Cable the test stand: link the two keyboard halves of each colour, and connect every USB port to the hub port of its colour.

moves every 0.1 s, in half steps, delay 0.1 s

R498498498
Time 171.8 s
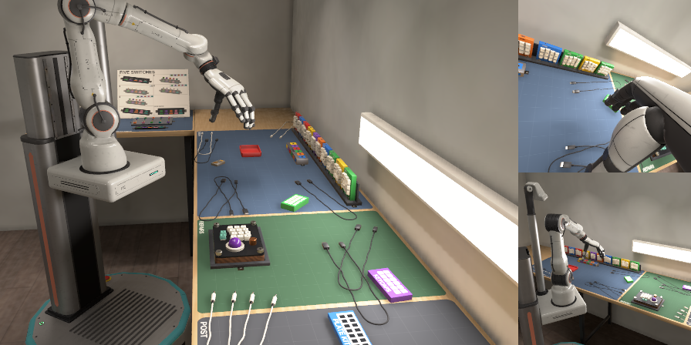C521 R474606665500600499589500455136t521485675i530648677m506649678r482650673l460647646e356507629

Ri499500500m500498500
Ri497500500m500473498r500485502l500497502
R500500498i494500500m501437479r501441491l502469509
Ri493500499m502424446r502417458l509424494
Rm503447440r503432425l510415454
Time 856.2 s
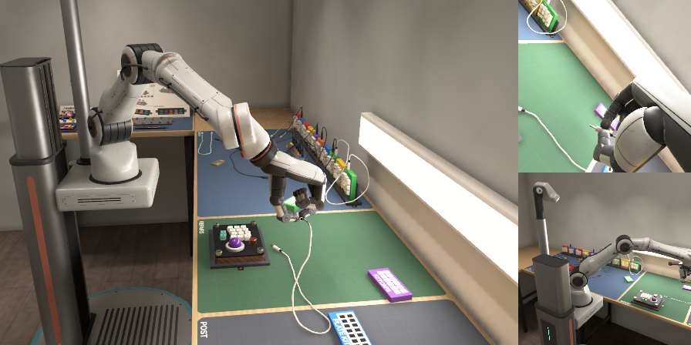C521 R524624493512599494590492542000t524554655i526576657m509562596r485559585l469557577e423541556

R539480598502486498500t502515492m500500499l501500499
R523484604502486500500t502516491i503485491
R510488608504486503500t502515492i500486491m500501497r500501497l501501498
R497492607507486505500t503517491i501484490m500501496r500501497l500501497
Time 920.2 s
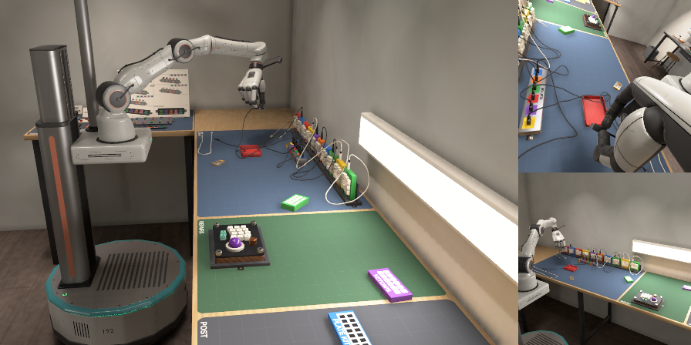C521 R500624788519598495457504410000t524553655i526578655m509564589r485561579l468560571e412553764

hold
hold
hold
R498498498
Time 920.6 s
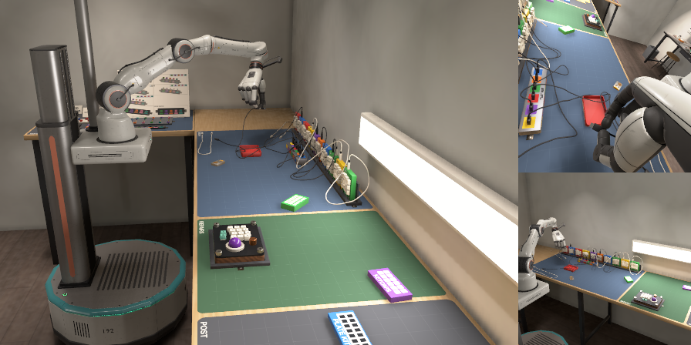C521 R500624788519598495457504410000t525553655i527578656m509564589r485561579l468559572e412553765

hold
R500498496502494502500
R503496494505484507500
R505496491505476511500
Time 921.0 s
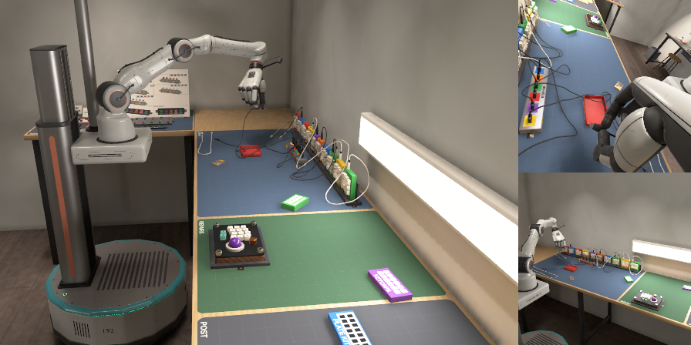C521 R500624788517598497460504409000t525553655i527578656m509564589r485561579l468559572e412552765

R507496491505470511500t501508495i500495497r500501500
R505496493507466511500
R505494493508466513500t502510494i501493497
R505496493507466511500t502512494i501492497
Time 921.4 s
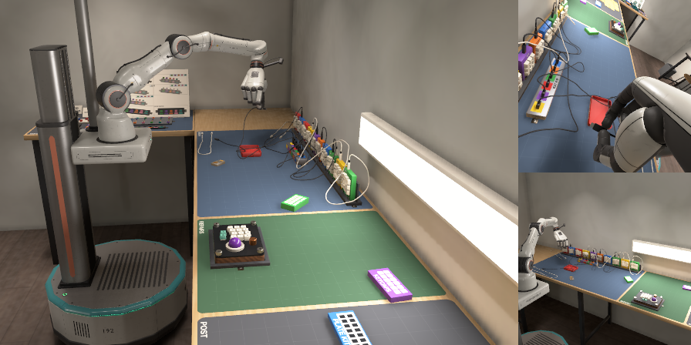C521 R502624787507600504482506402000t524553655i526578655m509564589r485561579l468559572e411549762

R505498493507466511500t503513493i502490496
R505494493509466509500t503515492i502489495
R505494493509466509500t503517491i502488494
R505496493507466509500
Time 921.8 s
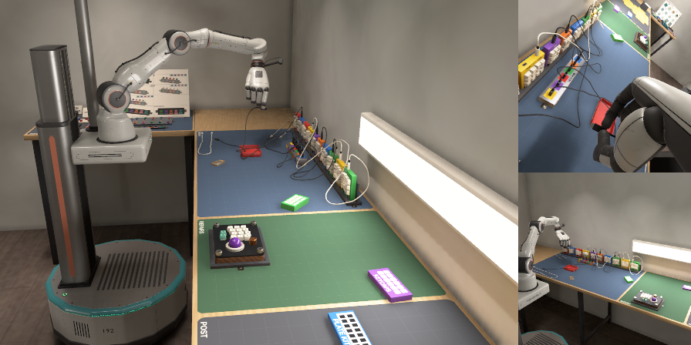C521 R503623787496599511507511401000t525553655i526578656m509564589r485561579l469559572e409544759

R507498493507466507500
R507496493509466505500
R507496491509466505500
R507496493509466505500
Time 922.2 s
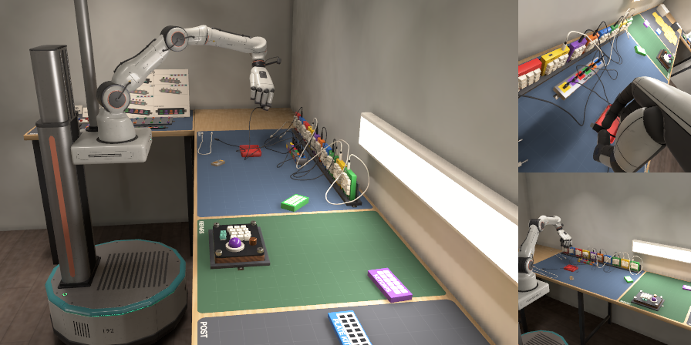C521 R504623786486598514532518407000t524553655i526578656m509564589r485561579l469559572e408540755

R507496493507464505500
R507496493506464503500
R507496493508466501500
R507496493508466501500
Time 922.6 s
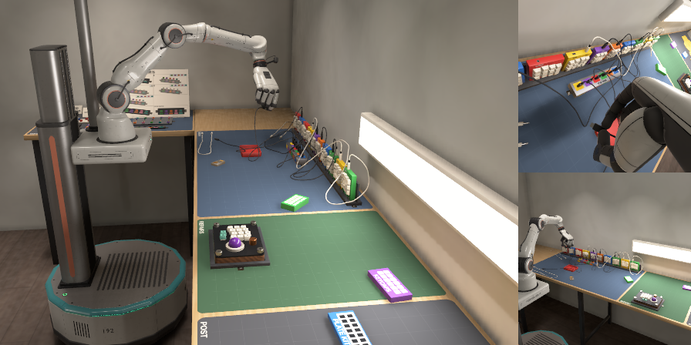C521 R505623785478597514555524420000t524553655i526578656m509564589r485561579l469559572e406536752

R507496491506464499500
R509496493506464499500
R507496493506464497500
R509496493505466495500
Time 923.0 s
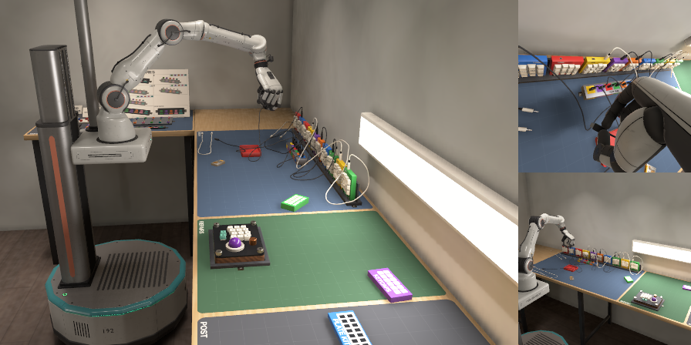C521 R507623783473596511574528439000t524553655i526578656m509564589r485561579l469559572e404533748

R507498493505466495500
R507498493505464495500
R509498493505464493500
R509496493503466492500
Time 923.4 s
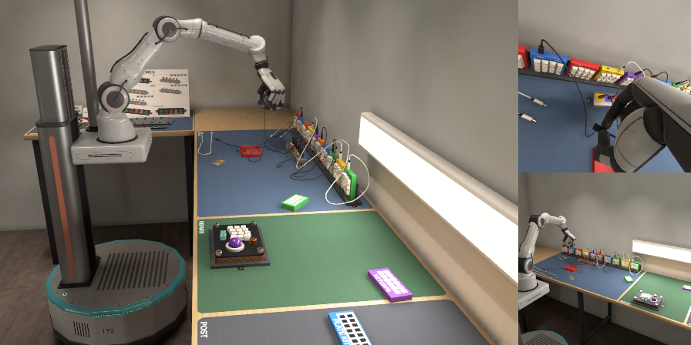C521 R509623782473596507589528463000t524553655i526578656m509564589r485561579l469559572e402530745

R509496493503466490500
R509496493503466488500
R509496493501466488500
R507498493501466488500
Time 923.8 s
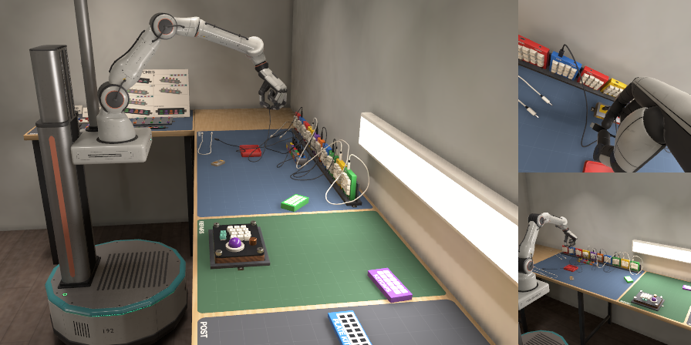C521 R512623781478598501597522489000t524553655i526578656m509564589r485561579l469559572e400526742

R509498493500468486500
R509498493498468484500
R509498493498468482500
R509498493498470482500
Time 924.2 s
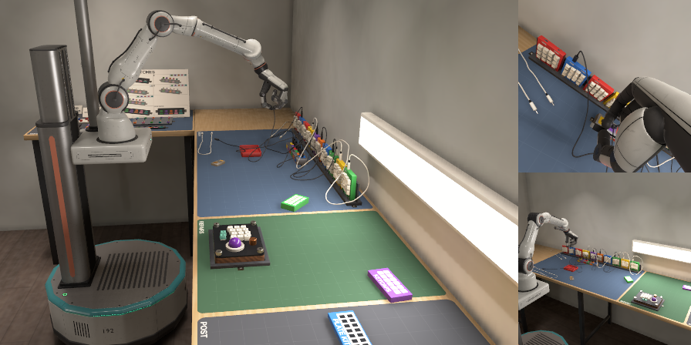C521 R515623780489599495598512514000t524553655i526578656m509564589r485561579l469559572e397524739

R509498493496470480500
R509498493493470479500
R509498493491472479500t503517489
R511500493491474479500
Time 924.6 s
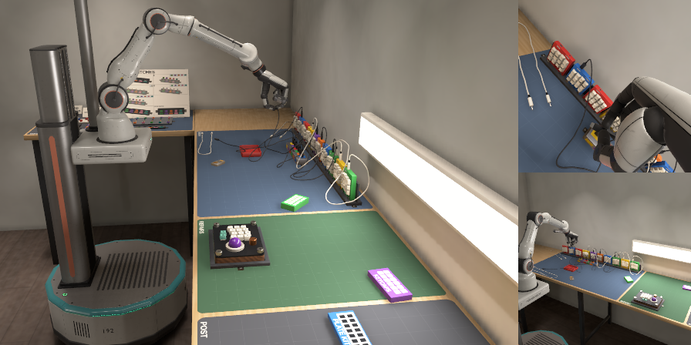C521 R519623778505599489593499537000t524553655i526578656m509564589r485561579l469559572e394522737

R511500493491474477500
R511500493489474477500
R511500493487476477500
R511500493485478476500
